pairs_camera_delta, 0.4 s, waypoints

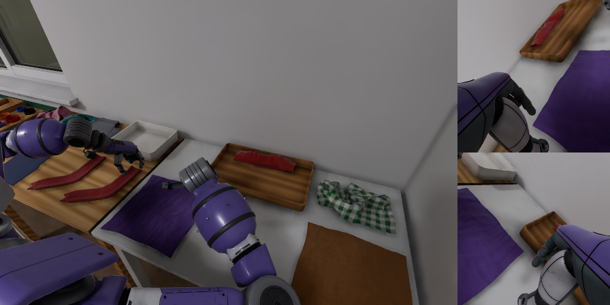R -70 142 750, 4 78 62, 7 -62 78, 29, tips 15 16 125, 15 77 126, 6 44 75, -10 40 66. L -351 59 873, 3 78 62, -79 40 -46, 26, tips 15 -19 124, 15 -76 125, 6 -44 74, -10 -40 66. Base. Camera 1468, -3 -79 -61

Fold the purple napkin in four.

R: position x=-81 y=+53 z=+55 rotation rx=+1.2 ry=+16.1 rz=+12.6 grip=-3 thumb thumb_x=+0 thumb_y=+2 thumb_z=+0 index index_x=+0 index_y=-1 index_z=+0 middle middle_x=+0 middle_y=+0 middle_z=+0 ring ring_x=+0 ring_y=+0 ring_z=+0 | L: position x=+16 y=+92 z=+0 rotation rx=-0.5 ry=-22.2 rz=-18.2 grip=+1 thumb thumb_x=+0 thumb_y=+0 thumb_z=+0 index index_x=+0 index_y=+0 index_z=+0 middle middle_x=+0 middle_y=+0 middle_z=+0 ring ring_x=+0 ring_y=+0 ring_z=+0 | base forward=+0 left=+0 turn_left=+0.0
